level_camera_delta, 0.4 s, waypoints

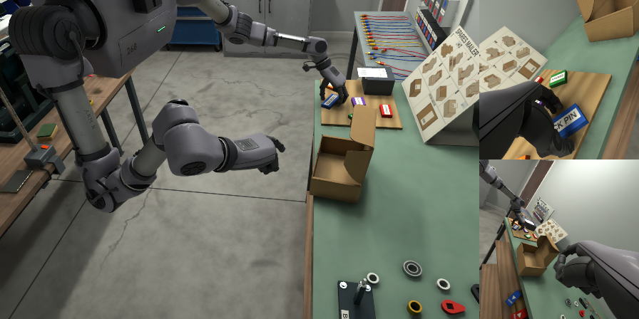R 25 523 543, 29 94 18, 79 -34 51, 0, tips 33 78 94, 26 110 121, 5 40 64, -11 38 59, -27 37 54. L 338 789 1216, 0 100 0, -79 0 62, 57, tips 15 -11 125, 24 -83 125, 5 -83 125, -11 -40 66, -27 -38 60. Base. Camera 1660, -4 67 74, 100 5 0

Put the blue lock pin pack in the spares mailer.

R500500500t500500500i500500500m500500500r500500500l500500500 L500499500500500500491t500496500i500505500m500505500r500500500l500500500
